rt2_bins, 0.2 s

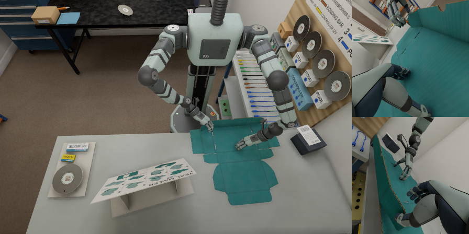R 420 -16 920, 23 29 -93, 59 71 37, 45, tips 14 10 104, 18 68 105, 4 68 105, -10 68 102. L 512 206 873, 3 -2 -100, -22 98 -3, 81, tips 13 9 102, 18 -89 104, 3 -90 105, -11 -90 102. Base. Camera 909 -198 1874, -50 0 -86, 0 100 0

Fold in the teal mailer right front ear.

0 142 143 134 128 128 128 115 128 128 128 128 128 128 128 128 128 128 128 128 128 128 128 128 128 128 30 128 128 128 128 128 128 128 128 128 128 128 128 128 128 128
